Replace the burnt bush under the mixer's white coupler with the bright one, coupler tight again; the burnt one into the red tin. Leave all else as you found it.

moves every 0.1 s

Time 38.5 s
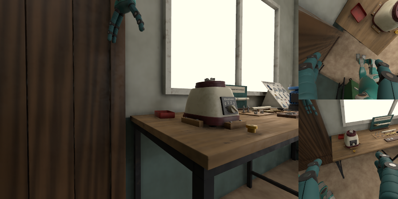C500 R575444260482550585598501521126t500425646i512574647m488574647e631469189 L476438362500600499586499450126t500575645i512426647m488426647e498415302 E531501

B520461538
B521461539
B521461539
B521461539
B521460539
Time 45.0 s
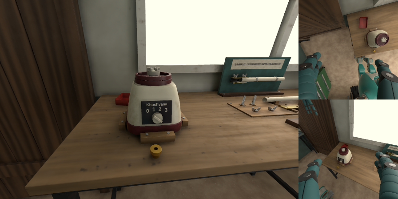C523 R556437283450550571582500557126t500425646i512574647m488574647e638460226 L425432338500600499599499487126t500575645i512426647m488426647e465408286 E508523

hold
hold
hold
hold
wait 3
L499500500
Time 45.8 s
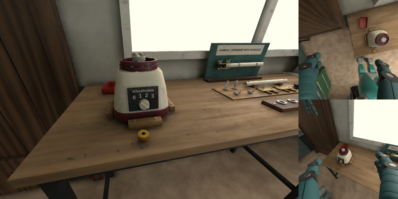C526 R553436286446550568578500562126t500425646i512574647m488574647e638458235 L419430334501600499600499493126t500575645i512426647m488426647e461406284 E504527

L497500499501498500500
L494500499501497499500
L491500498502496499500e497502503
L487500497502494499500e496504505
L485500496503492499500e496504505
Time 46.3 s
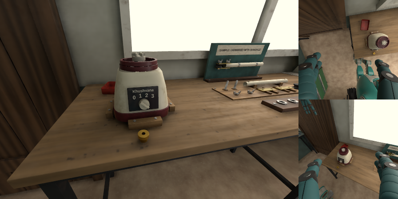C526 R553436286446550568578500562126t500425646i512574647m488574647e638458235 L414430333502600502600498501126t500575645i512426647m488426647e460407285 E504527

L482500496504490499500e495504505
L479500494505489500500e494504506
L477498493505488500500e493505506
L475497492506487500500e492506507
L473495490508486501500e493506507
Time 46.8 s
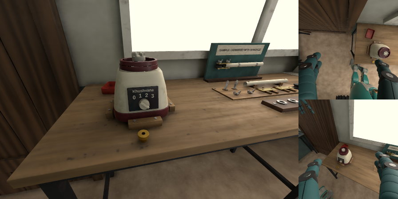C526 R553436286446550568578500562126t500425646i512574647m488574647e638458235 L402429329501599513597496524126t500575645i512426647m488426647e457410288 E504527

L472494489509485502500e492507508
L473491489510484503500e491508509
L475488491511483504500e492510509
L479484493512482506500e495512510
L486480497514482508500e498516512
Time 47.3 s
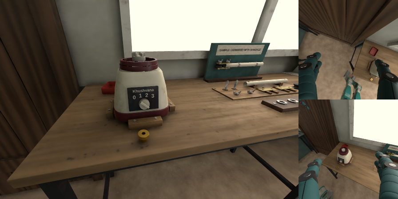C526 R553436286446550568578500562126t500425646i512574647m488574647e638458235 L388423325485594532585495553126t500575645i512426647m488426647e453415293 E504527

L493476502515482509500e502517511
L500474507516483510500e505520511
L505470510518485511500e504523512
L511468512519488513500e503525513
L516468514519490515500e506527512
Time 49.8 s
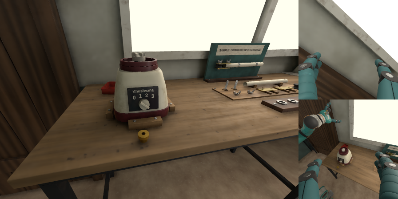C526 R553436286446550568578500562126t500425646i512574647m488574647e638458235 L458437363483502598558581509126t500575645i512426647m488426647e402469299 E504527

L514553495483511505500e485501491
L512551493483510504500e487501492
L509547491484508503500e489500493
L506542490486507502500e490500493
L504537489487506502500e490499493
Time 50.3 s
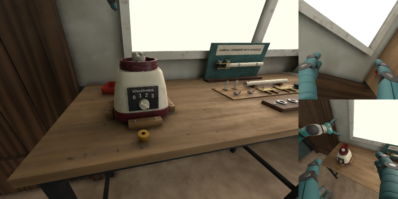C526 R553436286446550568578500562126t500425646i512574647m488574647e638458235 L463464358497530595552582476126t500575645i512426647m488426647e395470295 E504527

L502532489489504501500e492499494
L501526491491503501500e493500495
L501520492492503501500e494500496
L501515494494502501500e497500498
L500509497e498500499
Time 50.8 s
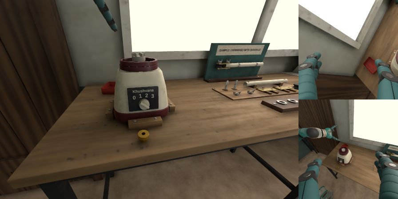C526 R553436286446550568578500562126t500425646i512574647m488574647e638458235 L464476354501543590549578462126t500575645i512426647m488426647e392470292 E504527

L500503499499500500500
hold
hold
hold
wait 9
R505509507499501501500t500506500i500494500m500494500 L497502500499500498500t500493500i500507500m500507500
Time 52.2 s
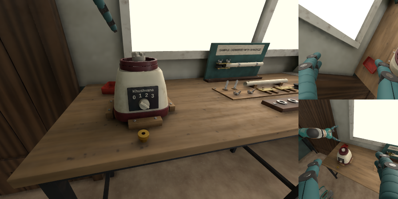C526 R553436286446550568578500562126t500425646i512574647m488574647e638458235 L464476354501543590549578462126t500575645i512426647m488426647e391469292 E504527

R510519515499501502500t500512500i500488500m500488500 L494503501498499496500t500488500i500512500m500512500
R515528522498502503500t500511500i500489500m500489500 L493505502497497492500t500489500i500511500m500511500
R518533526497503504500t500509499i500490499m500490499 L492506502496496488500t500491500i500511500m500511500
R519535528496504505500t500507500i500489500m500489500 L490506502496495486500t500493500i500511500m500511500
R518536529495505506500t500506500i500489500m500489500 L489506502496495487500t500494500i500511500m500511500
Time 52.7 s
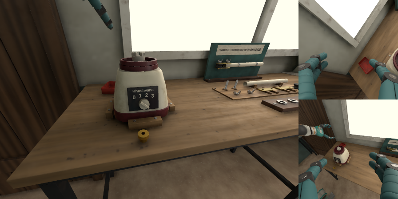C526 R561451298445549568581509559100t500440646i512557647m488557647e637479237 L460479354504548588564566461100t500560646i512443647m488443647e387472288 E504527

R513537530495505506500t500506500i500488500m500488500 L488508502495495487500t500494500i500511500m500511500
R506537531495505506500t500507500i500489500m500489500 L486510502495495487500t500494500i500511498m500511498
R494536531495505506500t500507500i500489500m500489500 L485510502495495487500t500493499i500511493m500511493
R482533530495505505500t500508500i500488500m500488500 L485509502495494487500t500492500i500512488m500512488
R470526526491505502500t500509500i500489500m500489500e496486526 L486509503495494487500t500491498i500512486m500512486e489501488
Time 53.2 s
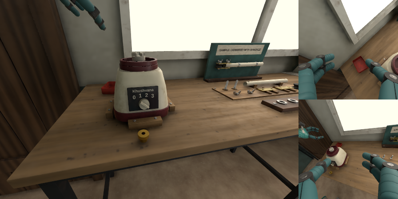C526 R561471315446550567583524550073t500450646i512540647m488540647e635491238 L453484355508554584582544463071t500550646i512462640m488462640e381475282 E504527

R463519522487505499500t500509500i500495500m500495500e494471542 L487509503495495488500t500491494i500511490m500511490
R461513517485505497500t500509500i500496500m500496500e486471553 L489507502495495489500t500491491i500510495m500510495
R462509513485505496500t500509500e473485561 L491506501495495490500t500490488i500509499m500509499
R461506513485505495500t500507499i500493499m500493499e462489565 L492505502495495490500t500489489i500505500m500505500
R457507513483506493500t500504500i500499500m500499500e454484565 L492506502495494489500t500491493i500503500m500503500
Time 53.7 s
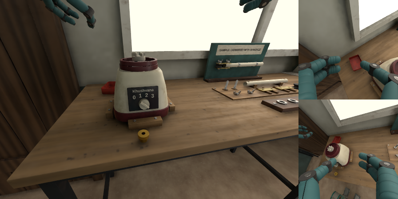C526 R541479325455570556589531534052t500463646i512532647m488532647e623481267 L447488356512559579592523469040t500534633i512476631m488476631e377476277 E504527

R452508514482507492500t500503500e449476561 L492505501494494489500t500493497
R451508515482507492500e445475553 L493504501494494488500t500494499i500501500m500501500
R452509515482508491500t500501500 L495503501495494489500t500495500
R451509515483508491500 L496502501496495493500t500496500
R451510515483508491500 L497501501498498496500
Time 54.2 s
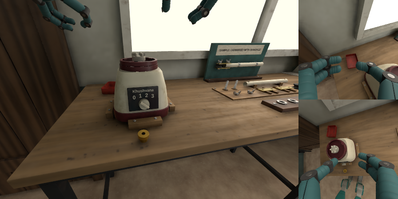C526 R515485332474591532597523511049t500466646i512532647m488532647e591469294 L444490357515564575598502479030t500524630i512478631m488478631e376478275 E504527

R453511514483509491500e437475522 L498500500499499498500
R457513513484509490500e442469514
R465514512485508489500e445472507
R474517510487507490500e452481502
R483519506491505493500
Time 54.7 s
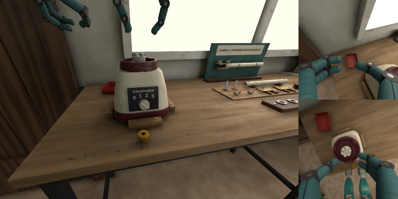C526 R494493338496600505600504491049t500466646i512532647m488532647e559456301 L444490357516565575598500480029t500523630i512478631m488478631e376478274 E504527

R491517503495502496500
R497509502498501499500 L501500500
R500502501
hold
hold
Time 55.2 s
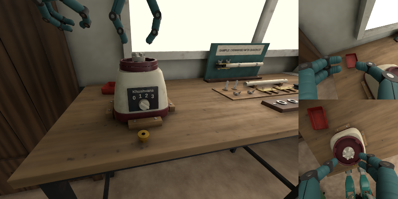C526 R492498339500600500599500489049t500466646i512532647m488532647e553457301 L444491357516565575598500479029t500523630i512478631m488478631e375478274 E504527

R500509502500501500500t500502500i500498500m500498500
R500518504500503500500t500506499i500496499m500496499
R500520503500504500500t500503500i500498500m500498500
R500516501500504500500t500504500i500496500m500496500
R500514500500503500500t500510500i500489500m500489500
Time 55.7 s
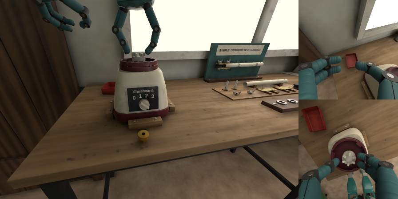C526 R492505340500600500599500484042t500470645i512530647m488530647e554461301 L444491357516565575598500479029t500523630i512478631m488478631e375478274 E504527

R501513500500503500500t500507499i500495499m500495499
R500507500t500502500i500498500m500498500
R500503500500501500500t500507498i500495499m500495499
Rt500518494i500485496m500485496
Rt500528487i500477492m500477492
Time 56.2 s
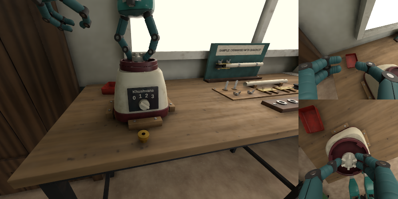C526 R492508340500600500598500481030t500476645i512523646m488524646e554463301 L444491357516565575598500479029t500523630i512478631m488478631e375478274 E504527

R500501500500496500500t500529486i500477491m500476491
R500500500500477500500t500529486
R501500500500457500500t500528487e502496500
R501500500500448500500
R501500500500446500500
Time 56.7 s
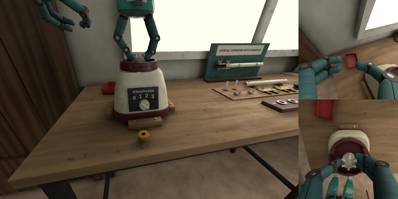C526 R492509340500600500594500534028t500478644i512522646m488523646e554463301 L444491357516565575598500479029t500523630i512478631m488478631e375478274 E504527

R501500500500445500500
R501500500500445500500
R501500501500445499500e501496500
R501500501500445499500
R501500501500445500500
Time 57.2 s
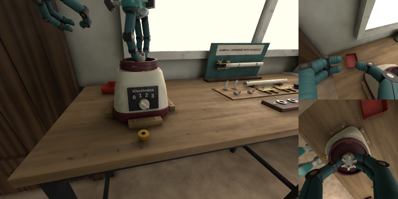C526 R492508339500600500519500598028t500477644i512522646m488523646e555462302 L444490357516565575598500479029t500523630i512478631m488478631e376478275 E504527

R501500501500446500500
R501500502500446500500
R501500502500445500500e501496500
R500500502500445500500
R500500502500445500500
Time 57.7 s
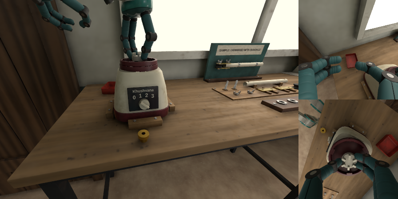C526 R492508339500600500426500567028t500477644i512522646m488523646e555461301 L444490357516565575598500479029t500523630i512478631m488478631e375478275 E504527

R500500502500445500500
R500500502500445500500
R499500502500446500500e500497500
R499500502500445500500
R499500501500445500500
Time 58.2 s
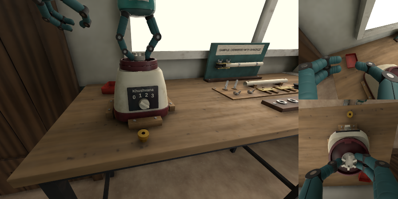C526 R493508340500600500405500470028t500478644i512522646m488523646e555460302 L444490357516565575598500479029t500523630i512478631m488478631e375478275 E504527

R499500501500446500500
R498500501500445500500
R498500501500445500500e498496500
R499500501500445500500
R499499500500445500500
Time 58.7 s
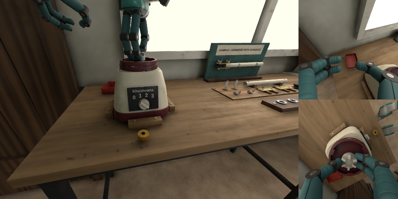C526 R492508340500600501476501403028t500478644i512522646m488523646e555460301 L444490357516565575598500479029t500523630i512478631m488478631e375478275 E504527

R499500500500445499500
R499500500500445499500t500522491i500483494m500482494
R499499500499445500500t500508498i500494499m500494499e498497500
R499500500499449500500t500499500i500501500m500501500
R500500500500469500500t500498500i500502500m500502500
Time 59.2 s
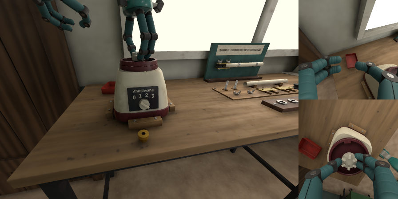C526 R492508340500600500570500429030t500476645i512524647m488524646e555460301 L444490357516565575598500479029t500523630i512478631m488478631e375478274 E504527

R500500500500489500500t500497500i500502500m500503500
Rt500497500i500503500m500503500
hold
R500500500501504500500
R500500500501521500500t500498500i500502500m500501500
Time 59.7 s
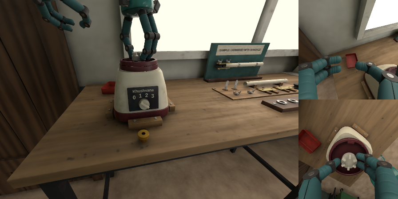C526 R492508340500600500575501434038t500473645i512527646m488528646e555460301 L444490357516565575598500479029t500523630i512478631m488478631e375478274 E504527

R501500500500540500500
R500500500500549500500m500501500e499499500
R500500500500551500500t500499501
R500500500500551500500
R501501500500551501500e500500501
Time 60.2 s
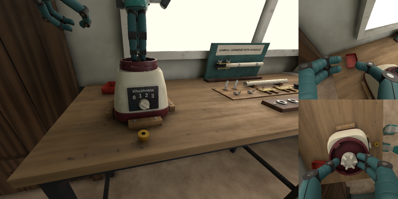C526 R492508340500600500498500400041t500470645i512528647m488529646e555460301 L444490357516565575598500479029t500523630i512478631m488478631e375478274 E504527

R501500500500551501500
R501499500500551500500
R500500499500551500500
R500501499500551500500e501499500
R500501500500551500500
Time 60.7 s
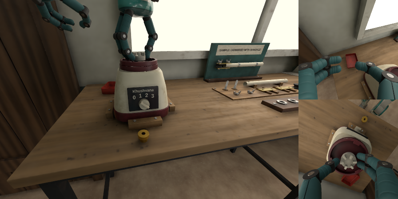C526 R492508340500600500417500444041t500470646i512529647m488529646e555460301 L444490357516565575598500479029t500523630i512478631m488478631e375478274 E504527

R500499500500551500500
R500499499500551500500
R500500499500551500500
R500501500501551501500e500499501
R500501500501551501500
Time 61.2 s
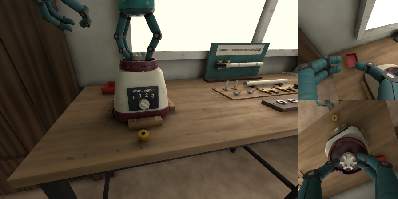C526 R492508340500600500407500536041t500470646i512529647m488529646e555461301 L444490357516565575598500479029t500523630i512478631m488478631e375478274 E504527

R500500500500551500500
R500500500500551500500
R499500500500551500500
R499500499500551501500e500499500
R500500499500551501500
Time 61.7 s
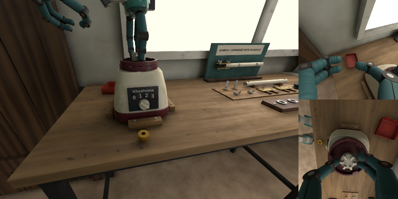C526 R492508339500600500477500597041t500470646i512529647m488529646e555462301 L444491357516565575598500479029t500523630i512478631m488478631e375478274 E504527

R500499500500550500500
R500501500500551500500
R499500500500551500500t500505500i500496500m500496500e500499500
R500500501500551500500t500506500i500495500m500495500
R500499501501547500500t500506500i500495500
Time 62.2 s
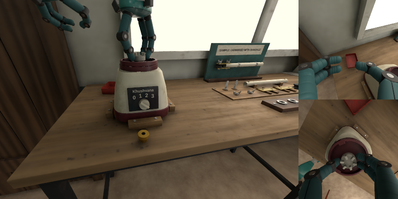C526 R492508340500600500567500575035t500474646i512526646m488526646e555462301 L444491357516565575598500479029t500523630i512478631m488478631e375478274 E504527

R500500500500529500500t500501500i500495500m500495500
R500500500500510500500i500495500m500495500
Rt500507498i500496499m500496499
Rt500520493i500489496m500489496
R500500500500497500500t500529487i500482493m500481493
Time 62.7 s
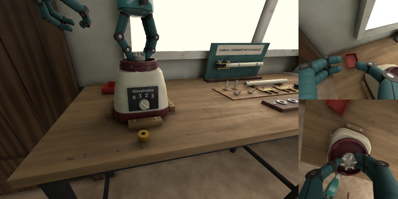C526 R492508340500600500584500555030t500476646i512522646m488523646e554462301 L444490357516565575598500479029t500523630i512478631m488478631e375478274 E504527

R500500500500479500500t500528487i500481493m500481493
R501499500500459500500t500527488m500480493
R501498500500451500500t500526489i500481493m500481493
R501498501500449500500e501495500
R501498501500449500500
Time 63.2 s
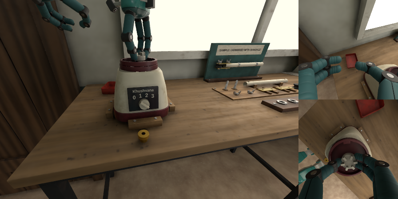C526 R492508339500600500528500596028t500477645i512522646m488522646e555462301 L444490357516565575598500479029t500523630i512478631m488478631e375478274 E504527

R501498501500449500500
R501498501500449500500
R501498501500449500500
R501498502500449499500e499495500
R500498502500449499500t500525490m500482494
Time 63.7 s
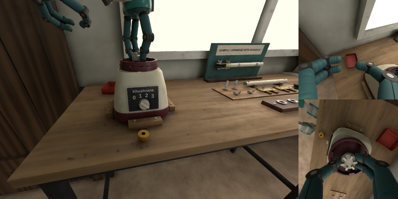C526 R492508339500600500437500578028t500477645i512522646m488522646e555461301 L444490357516565575598500479029t500523630i512478631m488478631e375478274 E504527

R500498502500450500500i500482494
R500498502500449500500
R500498502500449500500m500483494
R500498502500449500500e500496500
R499498502500449500500
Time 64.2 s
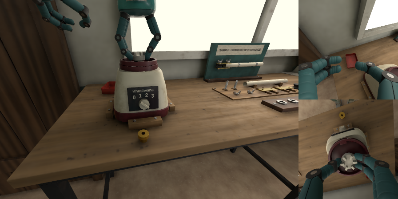C526 R493508340500600500400500494028t500477645i512522646m488522646e555461301 L444490357516565575598500479029t500523630i512478631m488478631e375478275 E504527

R499498501500449500500
R499498501500449500500
R499498501501448500500e499496500
R499498501501449500500t500524490i500483494
R499498501500449500500
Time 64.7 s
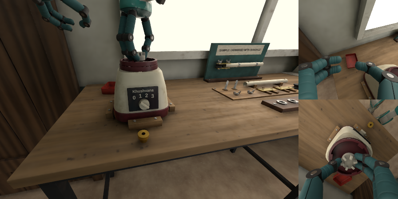C526 R492508340500600500448500414028t500477645i512522646m488522646e555460301 L444490357516565575598500479029t500523630i512478631m488478631e375478274 E504527

R499498501500449500500
R499498500500449500500
R499498500500449500500t500523491m500483494e500496500
R499499500500449500500t500517494i500487496m500487496
R499498500500449500500t500506498i500495499m500496499
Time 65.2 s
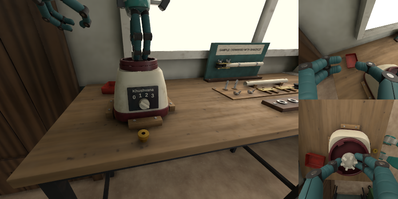C526 R492508340500600500541500409028t500477645i512522646m488522646e555460301 L444490357516565575598500479029t500523630i512478631m488478631e375478275 E504527

R499498500500452500500t500499500i500501500m500501500
R500499499500470500500t500498500i500502500m500502500
Rt500497500i500503500m500502500
R500500500t500497500i500503500m500503500
R500500500500500500500t500495500i500504500m500504500
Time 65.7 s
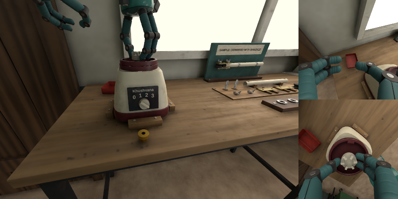C526 R492508340500600500577500436036t500473646i512526647m488526647e555460301 L444490357516565575598500479029t500523630i512478631m488478631e375478275 E504527

Rt500497500
R500500500500504500500
R500500500500522500500e501497499
R500500500500540500500
R501500501500549500500
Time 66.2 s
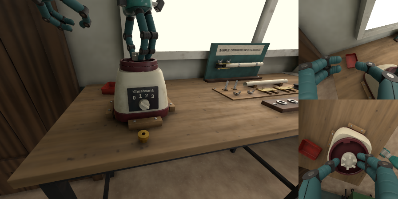C526 R492508340500600500554500416042t500470646i512529647m488529647e555460301 L444491357516565575598500479029t500523630i512478631m488478631e375478274 E504527

R501501500500551500500
R500500500501550500500
R500500500501550500500e501498500
R500500500500551500500
R501499500500551501500
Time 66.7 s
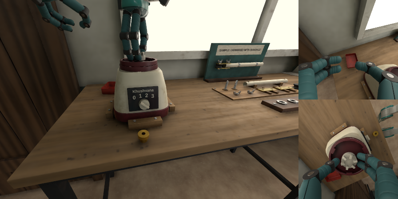C526 R492508340500600500461501408042t500470646i512529647m488529647e555460301 L444491357516565575598500479029t500523630i512478631m488478631e375478274 E504527

R500500499500551501500
R500500500500551500500e500499500
R500500500500551500500
R501500500500551500500
R500500499500551500500
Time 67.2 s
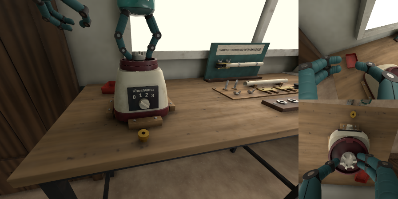C526 R492507340500600500402500479042t500470646i512529647m488529647e555460301 L444490357516565575598500479029t500523630i512478631m488478631e375478275 E504527

R500500499500551500500e500499500
R500500500500551501500
R500500500501551501500
R500500500500550500500
R500500500500551500500
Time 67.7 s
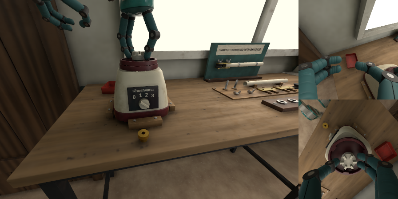C526 R492507340500600500427500568042t500470646i512529647m488529647e555461301 L444490357516565575598500479029t500523630i512478631m488478631e375478275 E504527

R499500499500551500500e501498499
R499500499500551500500
R500499500500551500500
R500501500500551501500
R499500500501551501500
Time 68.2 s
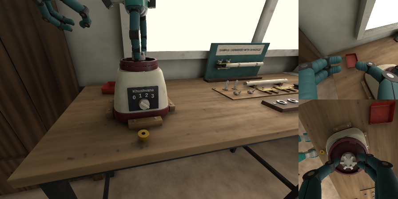C526 R492508340500600500514500599042t500470646i512529647m488529647e555462301 L444490357516565575598500479029t500523630i512478631m488478631e375478275 E504527

R499500500500551500500t500505500i500496500m500495500e499499500
R499500500500551500500i500495500
R500500500500547500500t500505500i500495500m500494500
R500500500500529500500t500501500i500495500m500494500
R500500501500511500500i500495500m500499500
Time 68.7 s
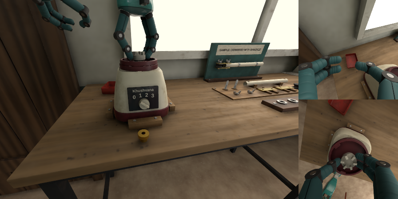C526 R492508340500600500582500557033t500474646i512524647m488524647e554462301 L444490357516565575598500479029t500523630i512478631m488478631e375478275 E504527

Rt500502499i500499500m500498499
R500500500t500514496i500493498m500490497
R500500500500496500500t500524491i500485495m500482494
R500500500500478500500t500526489i500482493m500479493
R501499500500459500500t500525489i500481493
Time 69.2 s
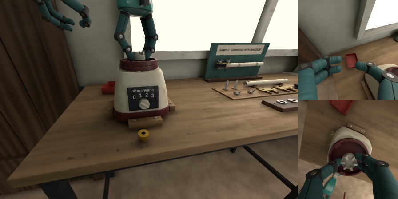C526 R492508340500600500575500566028t500477645i512522646m488523647e554462301 L444490357516565575598500479029t500523630i512478631m488478631e376478275 E504527

R501498500500451500500m500479493e503495499
R501498500500450500500t500521492i500485495m500482494
R501498501500449500500t500523491i500484494m500481493
R501498501500449500500t500524490i500483494m500480493
R501498501501449500500m500481493
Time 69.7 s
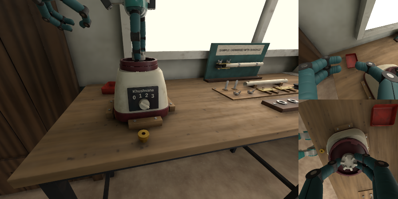C526 R492508339500600500490500600027t500477645i512521646m488522647e555462301 L444490357516565575598500479029t500523630i512478631m488478631e375478274 E504527

R501498501501449500500t500523490i500484494
R501498502500449500500e501495500
R501498502500449500500
R501498502500449500500
R500498502500449500500
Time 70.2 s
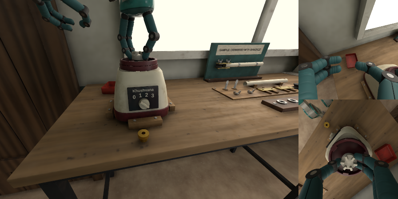C526 R492508339500600500413500549027t500477645i512521646m488522646e555461301 L444490357516565575598500479029t500523630i512478631m488478631e375478275 E504527

R500498502500449500500
R500498502501449500500e500496500
R499498502501449500500
R499498502500449500500
R499498502500449500500
